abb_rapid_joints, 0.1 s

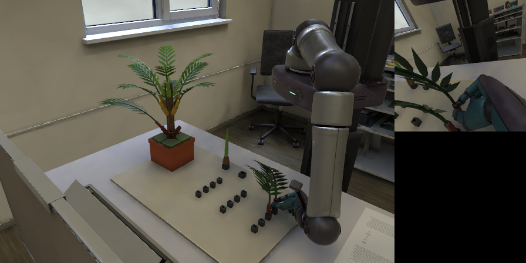R joints -65 93 1 65 -11 86 -119, 245 225 55, 39 -72 -57, -86 -51 5, 0, tips 15 36 124, 16 55 126, 6 44 65, -10 41 58, -21 40 52. Torso joints 825. Base. Camera 666 879 673, -22 -86 -45, -97 25 -1
MoveAbsJ [-65.3,93.0,0.9,65.4,-11.2,86.1,-118.7], vmax, fine, tool0;
g_MoveTo 0.0;
Set_thumb [14.9,36.4,123.8];
Set_index [16.0,55.3,126.2];
Set_middle [6.2,44.0,65.0];
Set_ring [-9.8,40.9,57.8];
Set_little [-21.5,40.4,52.5];
Set_torso [824.9];
Set_base [0.0,0.0,0.0];

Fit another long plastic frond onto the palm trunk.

MoveAbsJ [-65.2,91.7,0.9,66.7,-11.3,86.0,-118.8], vmax, fine, tool0;
Set_thumb [15.9,47.6,120.1];
Set_index [18.0,40.2,120.3];
Set_middle [6.2,45.0,63.0];
Set_ring [-9.8,41.9,55.8];
Set_little [-21.2,40.6,52.2];
Set_base [-0.1,0.1,0.0];
